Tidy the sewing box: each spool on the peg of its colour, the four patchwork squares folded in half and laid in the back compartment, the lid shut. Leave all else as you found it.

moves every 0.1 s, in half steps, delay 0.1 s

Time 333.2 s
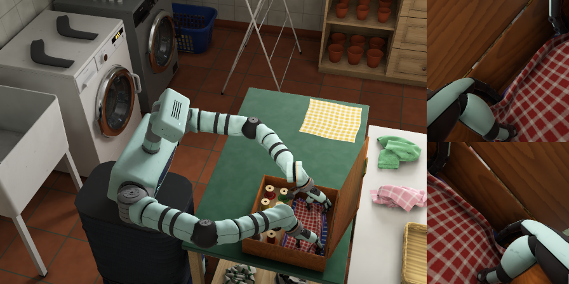C544 R565883504502600500595498470050t513508605i518570605m504570605e475823480 L579882546501600500405501530044t513489605i517434605m503430605e520839620

Rt500502500m500496500 Lt500498500m501500500
Rt500504500m500495500 Lt500493499i500506499m500502499
Rt500499500i500499500m500498500 Lt501485497i500510498m500505499
Rt500508499i500495499m500499499 Lt501482496i500512498m500507499
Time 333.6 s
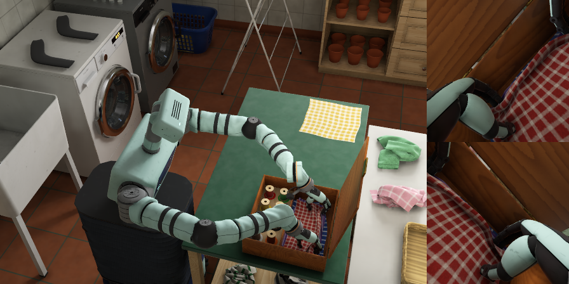C544 R565883504502600500595498470039t513514604i518565605m504566605e475823480 L579883546501600500405501530037t513485604i517437605m504434605e520839619

Rt501515497i500490498m500496499 Lt501489498i500508499
Rt501519496i500488498m500494499 Lt500497500i500503500m500504500
Rt501511498i500493499 Lt499503501i500500501
Rt499489502i500507502m500501501 Lt499504502m500502501
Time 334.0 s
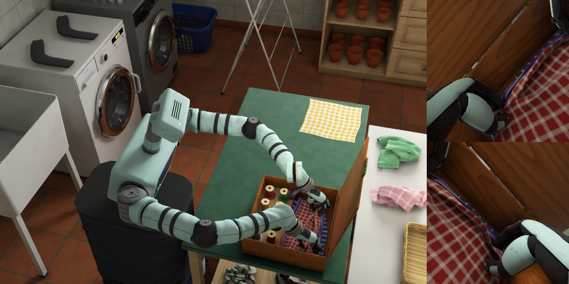C544 R565883504502600500595498470021t513526602i518557604m504563604e475823480 L579883546501600500405501530014t514470602i517448603m504441604e520839619

Ri500510502 Lt499504501i500499501
Ri500509501 Lt500503501
Ri500503500 Lm500501500
Lt500502501
